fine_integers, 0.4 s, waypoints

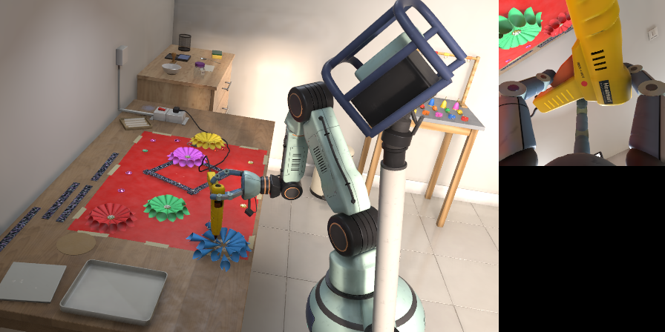R 389 -247 929, 98 18 -8, -3 52 86, 71, tips 0 -51 146, 59 32 147, -10 6 144. Base. Camera 218 1137 1722, 4 -89 -45, -99 -11 13
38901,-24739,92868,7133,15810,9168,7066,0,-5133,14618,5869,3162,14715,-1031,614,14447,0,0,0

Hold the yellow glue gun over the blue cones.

38796,-25416,92945,7182,15749,9171,4943,0,-1701,13785,2168,865,14452,1238,-1255,12590,2,-32,0
